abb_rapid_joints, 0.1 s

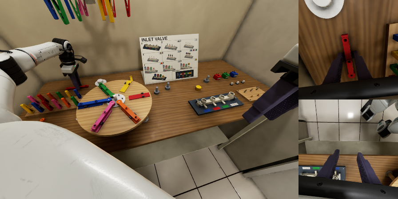R joints 131 35 -107 101 124 -92 27, 407 -145 232, 0 0 -100, -57 82 0, 50. L joints 92 72 -101 45 -93 86 -76, 390 722 16, -11 13 -99, -75 -66 -1, 30. Torso joints 324. Base. Head 28 46. Camera 141 38 444, 61 33 -72, 47 -88 0
T_ROB_R: MoveAbsJ [131.5,34.6,-106.9,101.3,124.4,-91.9,27.2], vmax, fine, tool0;
T_ROB_R: g_MoveTo 49.7;
T_ROB_L: MoveAbsJ [92.3,72.3,-101.2,44.8,-92.8,86.0,-75.8], vmax, fine, tool0;
T_ROB_L: g_MoveTo 30.1;
Set_torso [324.1];
Set_base [0.0,0.0,0.0];
Set_head [28.0,45.9];

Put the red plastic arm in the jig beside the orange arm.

T_ROB_L: g_MoveTo 0.1;
